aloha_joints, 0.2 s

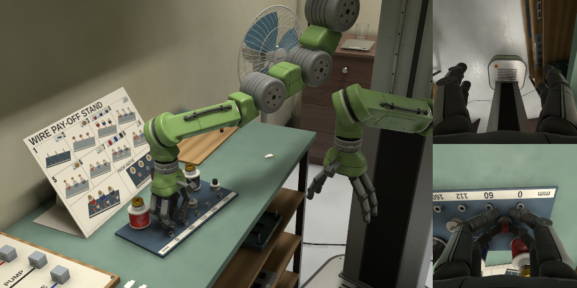R joints 13 28 36 28 36 -112 18, 620 -322 42, -1 0 -100, 99 11 -1, 13, tips 18 -15 146, 18 14 147, -18 15 147, -18 -15 147. L joints -28 -42 96 54 127 138 -115, 387 35 125, 0 0 -100, 0 -100 0, 126, tips 18 74 147, 18 -74 147, -18 -74 147, -18 74 147. Torso joints 705. Base. Camera 1255 439 748, -65 -61 -45, -67 74 -3
[-0.489, -0.739, 1.682, 0.941, 2.224, 2.410, -1.999, 1.00, 0.018, 0.074, 0.147, 0.018, -0.074, 0.147, -0.018, -0.074, 0.147, -0.018, 0.074, 0.147, 0.225, 0.495, 0.624, 0.481, 0.636, -1.957, 0.308, 0.11, 0.018, -0.015, 0.146, 0.018, 0.014, 0.147, -0.018, 0.015, 0.147, -0.018, -0.015, 0.147, 0.705, 0.000, 0.000, 0.000]

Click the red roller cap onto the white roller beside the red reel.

[-0.488, -0.739, 1.682, 0.940, 2.224, 2.410, -1.999, 1.00, 0.018, 0.074, 0.147, 0.018, -0.074, 0.147, -0.018, -0.074, 0.147, -0.018, 0.074, 0.147, 0.225, 0.495, 0.623, 0.481, 0.636, -1.956, 0.307, 0.04, 0.018, -0.011, 0.146, 0.018, 0.009, 0.147, -0.018, 0.013, 0.146, -0.018, -0.011, 0.147, 0.705, 0.000, 0.000, 0.000]
